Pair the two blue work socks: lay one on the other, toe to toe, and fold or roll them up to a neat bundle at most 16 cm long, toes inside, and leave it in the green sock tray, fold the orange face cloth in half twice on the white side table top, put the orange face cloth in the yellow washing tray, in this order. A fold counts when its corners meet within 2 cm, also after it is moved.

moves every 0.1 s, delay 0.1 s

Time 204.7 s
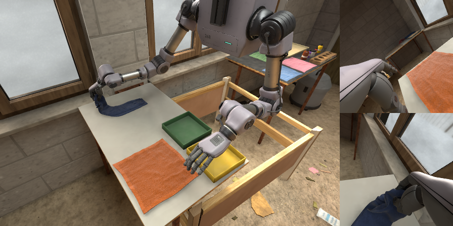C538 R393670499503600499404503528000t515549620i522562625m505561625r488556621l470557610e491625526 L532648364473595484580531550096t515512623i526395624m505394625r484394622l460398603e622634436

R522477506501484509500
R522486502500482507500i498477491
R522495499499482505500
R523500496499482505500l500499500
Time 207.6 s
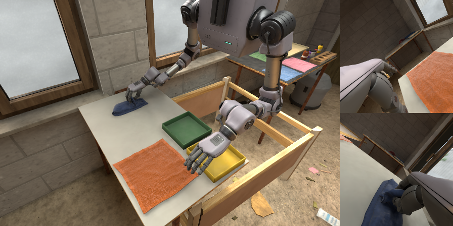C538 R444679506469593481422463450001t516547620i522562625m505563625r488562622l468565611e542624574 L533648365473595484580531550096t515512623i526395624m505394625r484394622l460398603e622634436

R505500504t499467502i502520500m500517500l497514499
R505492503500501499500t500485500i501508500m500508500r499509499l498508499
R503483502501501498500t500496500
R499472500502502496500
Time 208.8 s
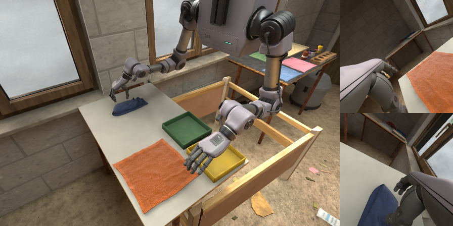C538 R425669495506600501405506469058t515510625i524583626m505583625r486584622l464584610e511632544 L532648364473595484580532550096t515512623i526395624m505394625r484394622l460398603e622634436

R480515488502502497500
R491509495
hold
R500501501
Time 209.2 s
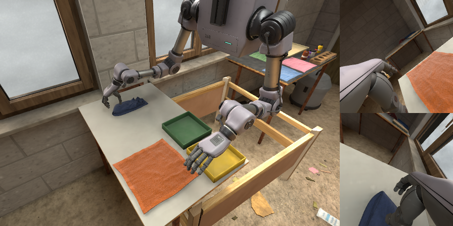C538 R418674491511599503405511472058t515510625i524583626m505583625r486584622l464584610e507632537 L533648364473595484580531550096t515512623i526395624m505394625r484394622l460398603e622634436

hold
R500501499t500499500i500501500m500501500r500501500l500501500
R502507498
R503514497500501501500
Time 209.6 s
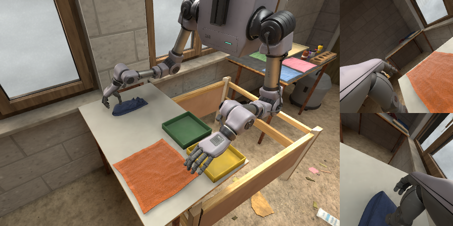C538 R418674491510599503405511472059t515510625i524584626m505584625r486584622l464585610e507632536 L533648365473595484580531550096t515512623i526395624m505394625r484394622l460398603e622634436

R502519498
R501520499
R500517500
R500512500t500501500i500499500m500499500r500498500l500499500
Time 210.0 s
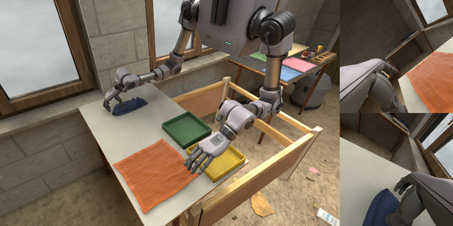C538 R419682490510600503404510473060t515509625i524584626m505584625r486585622l464585610e509633534 L533648365473595484580531550096t515512623i526395624m505394625r484394622l460398603e622634436

R501506500i500500499m500500501r500496500l501496500
R504504501t501510499i500496500m500497500r501494500l501494500
R505504501t502524497i499490499m500494499
R505504501t502529495i499486499m500491499r500497500l501497500
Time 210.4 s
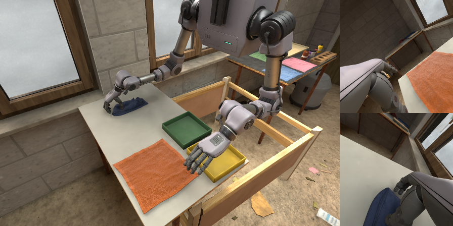C538 R419683490509600502404509473058t515510624i524583625m505584625r486581622l465581610e510633534 L532648365473595484580531550096t515512623i526395624m505394625r484394622l460398603e622634436

R504504501t503536490i498480497m500487498r500495500l501496500
R503503501t504534487i498480495m500486498r501492500l501493500
R503502501t503524490i499483496m500487498r501490500l502491500
R504502501t502514494m500490498r501490500l502490500
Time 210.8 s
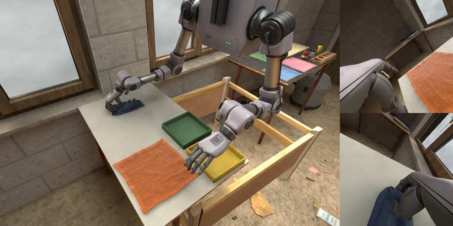C538 R420684490509600503404510473009t516544618i522566623m505568623r487573622l466574610e511633535 L533648365473595484580531550096t515512623i526395624m505394625r484394622l460398603e622634436

R504502501t502511496m500492499r501492500l502492500
R504502501t502514495i499485496m500492499r501494500l501494500
R504502501t502516493i499484495m500492498r500495500l501496500
R505502501t503519491i499482494m500491497l501497500
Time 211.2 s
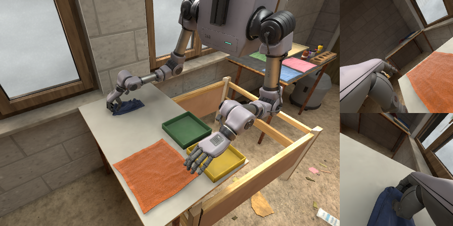C538 R421684490509600502404509473007t516543619i522565624m505565624r488563622l468564610e511633535 L532648365473595484580531550096t515512623i526395624m505394625r484394622l460398603e622634436

R505503501t503523488i498480493m500489496r500497500l501497500
R505503502t504524488i498479493
Rt504524487m500489496r500497499
R505503502t504525487i498478492m500488496r500497499l500498500
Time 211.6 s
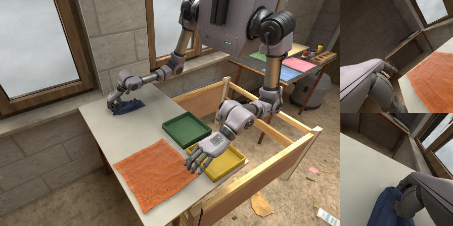C538 R422684491509600502404509473006t516543620i522565625m505564625r488561622l469561610e512633536 L532648365473595484580531550096t515512623i526395624m505394625r484394622l460398603e622634436

R505503501t504525486i498477491m500487496r500496499
R505503501t504526486l500498500
R505503501i498476491m500487495
R505503502r500497500l500499500
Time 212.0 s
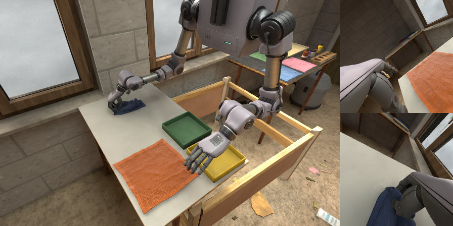C538 R422684491509600502404509473006t516543620i522565625m505563625r488560622l469559610e513634536 L532648365473595484580531550096t515512623i526395624m505394625r484394622l460398603e622634436

Rt504527485
Ri498476491m500487495r500497499l500499500
Rr500497499
hold
Ri498475490m500486494r500497499l500499500
R504503501t504528484
R505497502
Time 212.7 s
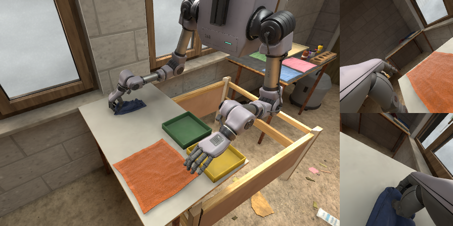C538 R423684491509600502404509473005t516543621i522564626m505562626r488558622l470557610e514634537 L532648365473595484580531550096t515512623i526395624m505394625r484394622l460398603e622634436

R506490503r500497499
R506481504
R506476504t504529484r500497499l500499500
R505477504
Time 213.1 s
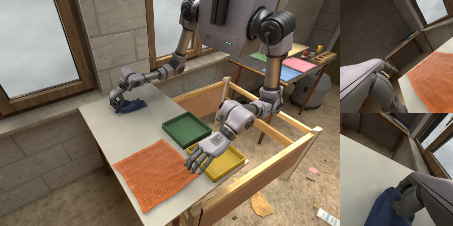C538 R426677492509600503404509473005t516542621i522563626m505562626r488558622l470556610e515634540 L533648365473595484580531550096t515512623i526395624m505394625r484394622l460398603e622634436

R504483503
R503491502i498475490r500497499
hold
hold
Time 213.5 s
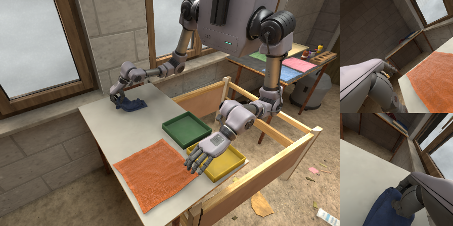C538 R427672493509600503404510473005t516542621i522563626m505562626r488557622l470556610e515633542 L533648365473595484580531550096t515512623i526395624m505394625r484394622l460398603e622634436

Rt504530483m500486494
hold
Rr500497500
Rl500499500
hold
Rr500497499
Rm500486494
R500498500
R503492502499498503500
R507486506498496506500t504531483i498475489
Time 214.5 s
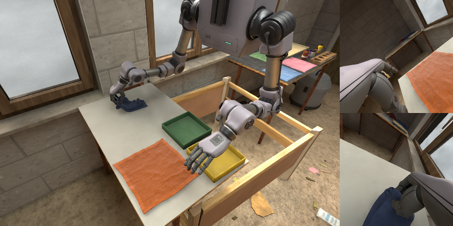C538 R427671493509600502404509473005t516542621i522563626m505562626r488557623l470555610e515633543 L533648365473595484580531550096t515512623i526395624m505394625r484394622l460398603e622634436

R513481511496494510500
R519479514495493512500
R527485517496491511500r500497499
R533493519496490510500
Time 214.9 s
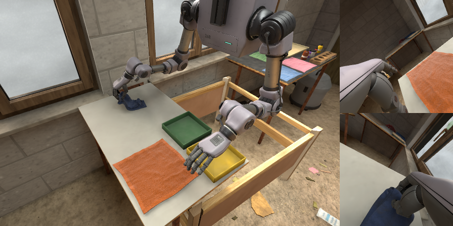C538 R433663498494600497407493464005t516543621i522563626m505562626r488557623l470555610e525631559 L533648365473595485580531550096t515512623i526395624m505394625r484394622l460398603e622634436

R534503519496491509500
R533509518497492508500
R529512515497495506500
R522513512497498505500m500485494
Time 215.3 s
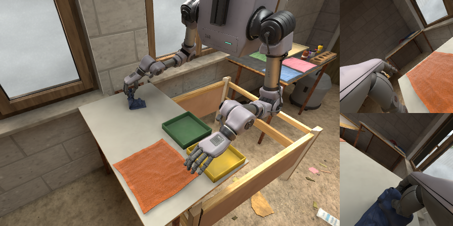C538 R447665506482598492414480453005t517543621i522564626m505562626r488557623l470555610e539623575 L533648365473595485580531550096t515512623i526395624m505394625r484394622l460398603e622634436

R518516510497499504500r500497499
R518517509498500504500i498474489m500485493
R516516508498500503500l500499500
R513514507498500503500i498473489r500497499
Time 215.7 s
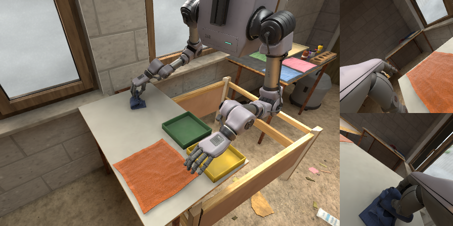C538 R454671509476596488416473453004t517543621i522564626m505562627r488556623l470555610e549620578 L533648365473595484580531550096t515512623i526395624m505394625r484394622l460398603e622634436

R507508504
hold
Rm500485493r500496499
Rt504530483
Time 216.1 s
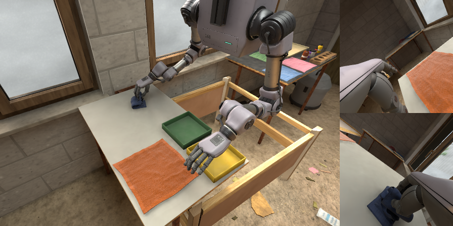C538 R457674511474596487416471454004t517543621i522564627m505562627r488556623l471554610e552619578 L533648365473595484580531550096t515512623i526395624m505394625r484394622l460398603e622634436

hold
hold
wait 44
R502500501t503526487i498477491m500488495r500501500l499503501
R505501501t499499502i500499501m500509501r499514503l497516502
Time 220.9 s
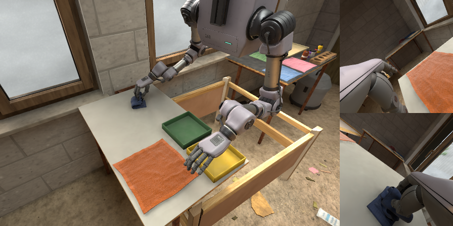C538 R457674511474596487416471454005t517543621i522564627m505562627r488556623l470555610e552619578 L533648365473595484580531550096t515512623i526395624m505394625r484394622l460398603e622634436

R506501501t498463506i503527502m500534501r497537502l492540497
R506501501t499448502i504538498m500540499r496541500l491543493
R506501502t500448496i504538495m500531498
R506499502t500473495i502519496m500516497r499514497
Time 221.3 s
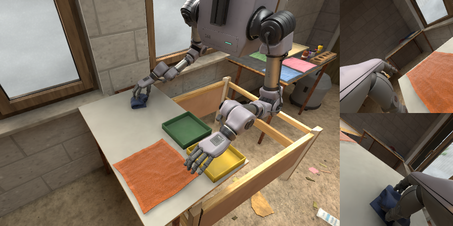C538 R459674511474596487416471454075t515504627i525593628m505596628r485594625l462595606e554618578 L533648365473595484580531550096t515512623i526395624m505394625r484394622l460398603e622634436

R506491502501499499500t499490497i501509497r499509497
R504481502503496498500i500502499
R499476506507491495500t500501500
R492477510511486493500
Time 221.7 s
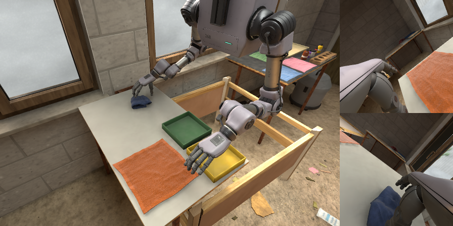C538 R462668513478597490419476447096t515487623i526606624m505606625r484606622l460601603e550614585 L533648364473595484580531550096t515512623i526395624m505394625r484394622l460398603e622634436

R481486514515483491500
R472496516517480489500
R468503516517479488500
R468506517518479489500
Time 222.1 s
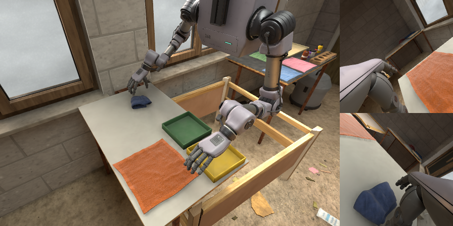C538 R452665520494599509436503424096t515488623i526606624m505606625r484606622l460601603e516597599 L533648365473595484580531550096t515512623i526395624m505394625r484394622l460398603e622634436

R471515517515483491500
R474527516511487492500
R479538514507492495500
R483544512504494497500
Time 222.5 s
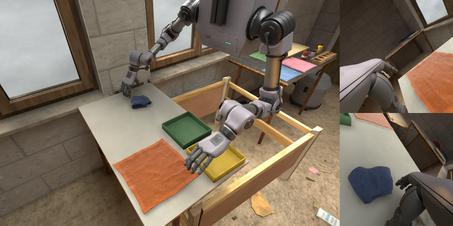C538 R441675528501597525453523415096t515488623i526606624m505606625r484606622l460601603e508604591 L533648365473595484580531550096t515512623i526395624m505394625r484394622l460398603e622634436

R489539510503496498500
R493527507
R498525511m500505500
R500524510507502498500m500507500
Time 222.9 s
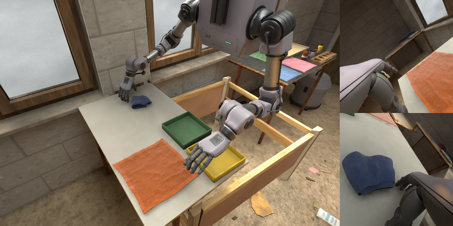C538 R437682528500598520459518411096t515488623i526604625m505601625r484606622l460601603e508608587 L532649365473595485580531550096t515512623i526395624m505394625r484394622l460398603e622634436

R501500497501500500500t500505502i500495501m500501501r501494500l501496502
Rm500501501
hold
Ri500499500m500498500
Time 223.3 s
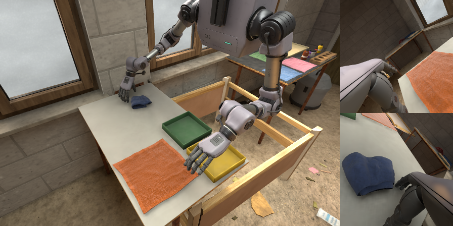C538 R437682527499598518459516410093t515492624i525599625m505602625r484601622l461598605e507607588 L533648365473595484580531551096t515512623i526395624m505394625r484394622l460398603e622635436

R501500501503501499500m500499500
R501495502t500496499i500503500m500504500r500505500l499504498
R501485502t500495498i500505499m500506500r499506500
R501473500i501506499m500505500l499504498
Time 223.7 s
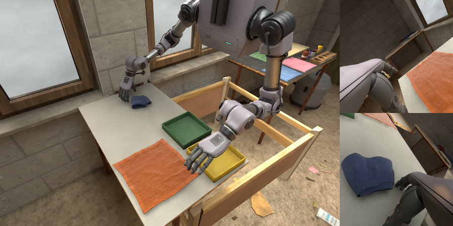C538 R437680528500598520458518411096t515490624i526603625m505605625r484605622l461601604e506605589 L533648364473595484580531550096t515512623i526395624m505394625r484394622l460398603e622634436

R501464499i500503499l500501500
R505467496499496499500l500501500
R510478492498490498500m500499500
R513488489496485498500
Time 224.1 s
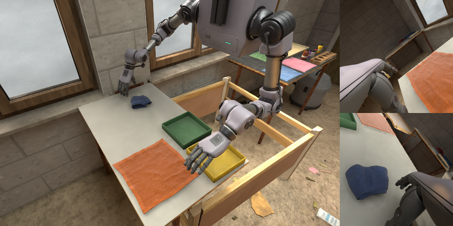C538 R439667526499598519464518408096t515488623i526606624m505607625r484606622l460602603e497588597 L532648365473595485580531550096t515512623i526395624m505394625r484394622l460398603e622634436

R515494487495482498500
R516496488495482498500
R516497487495482498500
R516497487495482498500
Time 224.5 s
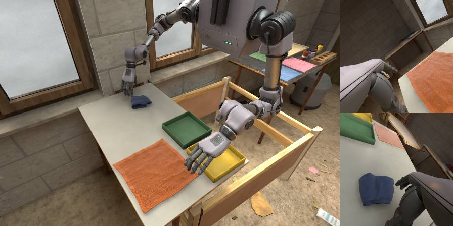C538 R446665520497599512490512401096t515488623i526606624m505606625r484606622l460602603e493583598 L533648365473595484580531550096t515512623i526395624m505394625r484394622l460398603e622634436

R516497486495482498500
R515497487496483498500
R516497487496482497500
R514497488496484497500
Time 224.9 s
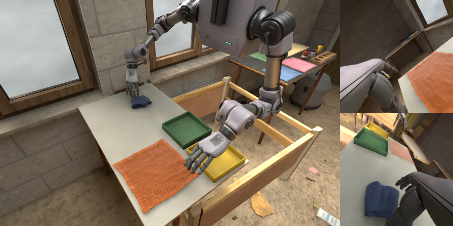C538 R452664514498600505517505402096t515488623i526606624m505606625r484606622l460602603e494587596 L533648365473595484580531550096t515512623i526395624m505394625r484394622l460398603e622634436

R511497490496487498500
R508498493497491499500
hold
hold
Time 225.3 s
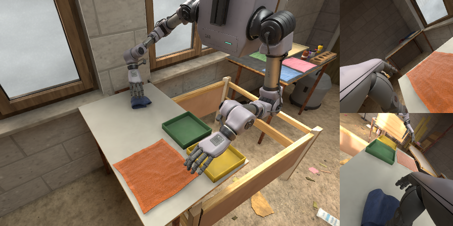C538 R456663511499600501530501405096t515488623i526606624m505606625r484606622l460602603e494591594 L533648365473595484580531550096t515512623i526395624m505394625r484394622l460398603e622634436

hold
hold
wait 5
R499510500t500502501i500498501m500498500r500498500l500498501
R498520500499499499500m500497500r500497500
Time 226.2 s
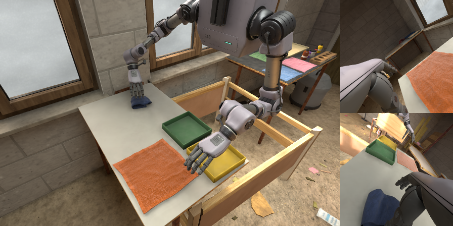C538 R455664511499600501530501405096t515488623i526605624m505606625r484606622l460602603e496594593 L532648365473595484580531550096t515512623i526395624m505394625r484394622l460398603e622634436

R499527499498499499500t500499500i500501500m500501500r500501500l500501500
R499531500i500501500m500502500
R499533500
R500531500500500500500
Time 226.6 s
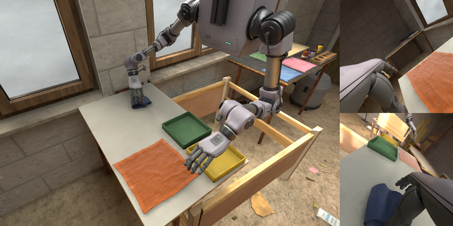C538 R455677511501600499531499405096t515488623i526605625m505606625r484607622l460601604e503608585 L533648365473595484580531550096t515512623i526395624m505394625r484394622l460398603e622634436

R500524500
R500516501
R499507500
hold
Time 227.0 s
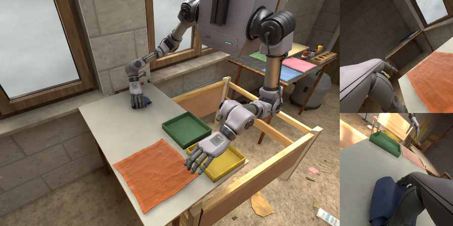C538 R455684511501600499531499405096t515488623i526605624m505606625r484607622l460601604e506614580 L533648365473595484580531550096t515512623i526395624m505394625r484394622l460398603e622634436

R500500500
Rt500507502i500496501m500498500r500498500l500498501
Rt500510502i499492501m500495500r501494500l501496502
Rt500513501i499490501m500492500r501491500l501494503
Rt500512500i499490500m500490500r501490500l502493503
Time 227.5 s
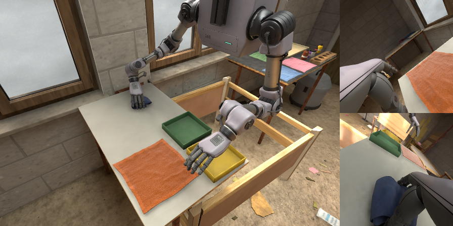C538 R455684511500600499531499405091t515495625i525599626m505603625r484602622l461597606e506614580 L533648365473595484580531550096t515512623i526395624m505394625r484394622l460398603e622634436

Rt500505500i500496500m500489500r501490500
Rt500502500i500496500m500495500r500496500
Rt500502500i500496500m500495500r500496500l501497501
Rt500509500i500497500m500499500r500495500l501496501
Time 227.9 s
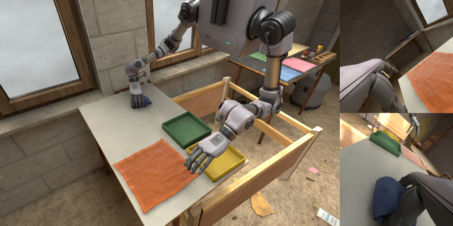C538 R455684511500600499531499405074t515503625i525591626m505592625r485593622l463591608e506614580 L533648365473595484580531550096t515512623i526395624m505394625r484394622l460398603e622634436

Rt501526498i499489500m500494499
Rt502540493i499481499m500490499r500495500l501497501
Rt503538491i498479498m500487499r500495500l501496500
Rt503532488i498478495m500482498r501492500l502493500
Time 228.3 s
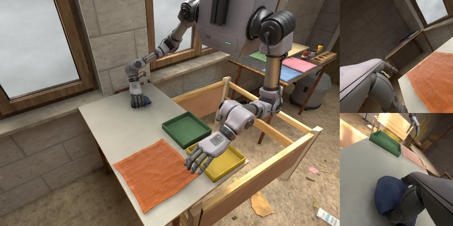C538 R455684511500600499531499405043t516526623i523580626m505586625r486587622l463587609e506614580 L533648365473595484580531550096t515512623i526395624m505394625r484394622l460398603e622634436

R500498500t502521490i498480494m500482497r501490500l502491500
R500490500t501512495i499485496m500486498r501489500l502490500
R500480500t500505499i499488498r501489500l502490500
R501470498t500499501i499492499m500496500r501489500l502489500
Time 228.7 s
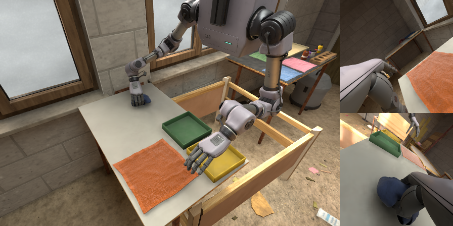C538 R455681511500600499531499405007t517546618i522567624m505568623r487575622l466576610e505611583 L533648365473595484580531550096t515512623i526395624m505394625r484394622l460398603e622634436

R505464495t499496503i500495500m500497501r501491500l502491500
R512462490t499495503i500497500m500499501r501493499l501493500
R517464487t499495502i500499500l501495500
R517470486t499497501r500496500l501496500
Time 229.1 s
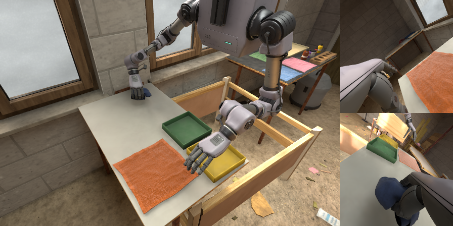C538 R458666508500600499531499405012t516538622i522564625m505566625r488565622l468566610e499599591 L533648365473595484580531550096t515512623i526395624m505394625r484394622l460398603e622634436

R514477489t499497501
R508488494t500497501i500501500
R502496498t500497501i500501501
hold
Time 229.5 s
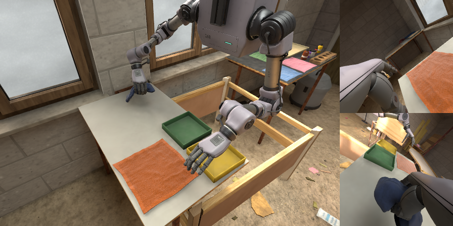C538 R463659505500600499531499405017t515534623i522565624m505566625r488562622l469563610e497595593 L533648365473595484580531550096t515512623i526395624m505394625r484394622l460398603e622634436

Rt499499500
Rm500500501
hold
hold
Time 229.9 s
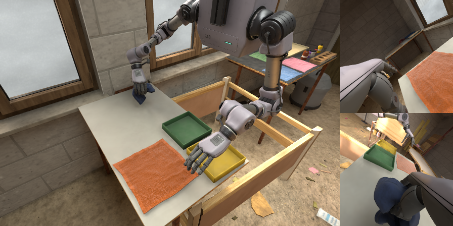C538 R463659504500600499531499405020t515531624i522566625m505566625r488562622l469563610e497595593 L533648365473595484580531550096t515512623i526395624m505394625r484394622l460398603e622634436

hold
hold
hold
Rt500500501
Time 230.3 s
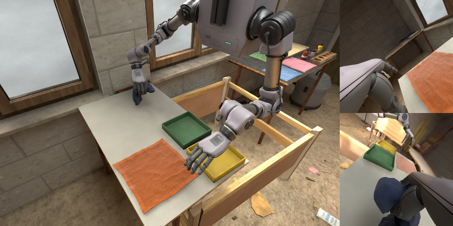C538 R463659504500600499531499405020t515531624i522566625m505566626r488562622l469563610e497595593 L533648365473595484580531550096t515512623i526395624m505394625r484394622l460398603e622634436

hold
Rl500499500
Rt500501500m500499500r500498500l500498500
Ri500499500
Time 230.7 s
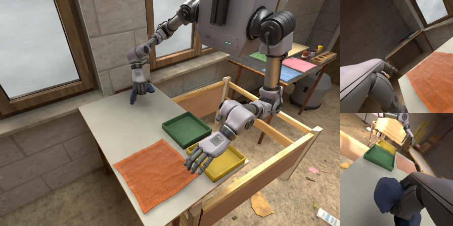C538 R463659504500600499531499405021t515530625i522566625m505566626r488562622l469563610e497595593 L533648365473595484580531550096t515512623i526395624m505394625r484394622l460398603e622634436

hold
Rt500502500l500498499
Rm500499500
Ri500499500
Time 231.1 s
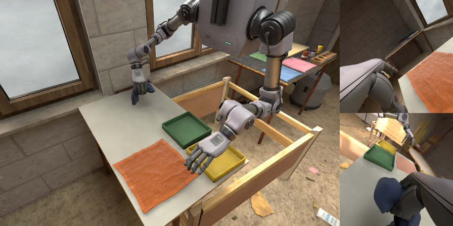C538 R463659504500600499531499405019t515531625i522565625m505565625r488560622l469561609e497595593 L533648365473595484580531550096t515512623i526395624m505394625r484394622l460398603e622634436

Rr500499499l500499500
Rm500499500r500498499
Rt500502500i500499500
Rr500499500l500499500
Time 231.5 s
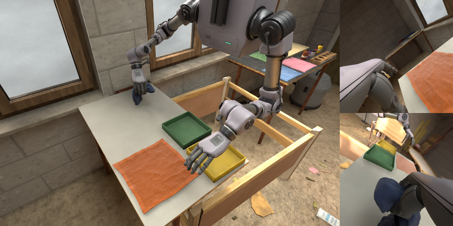C538 R463659504500600499531499405018t515532625i522564626m505564626r488559621l469560609e497595593 L533648365473595484580531550096t515512623i526395624m505394625r484394622l460398603e622634436

Ri500498500m500499500r500499500l500498500
Rt500502499
Rm500498500r500498500
Rt500502499l500498500
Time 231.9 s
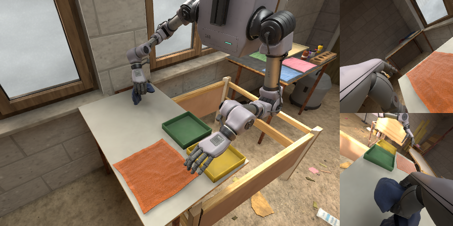C538 R463659504500600499531499405016t515532625i522563626m505563626r488558622l469559609e497595593 L533648365473595484580531550096t515512623i526395624m505394625r484394622l460398603e622634436

hold
hold
hold
hold
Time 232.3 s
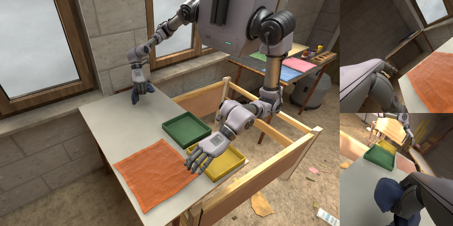C538 R463659504500600499531499405014t516533624i522563626m505562626r488557622l470558609e497595593 L533648365473595484580531550096t515512623i526395624m505394625r484394622l460398603e622634436

hold
hold
hold
hold
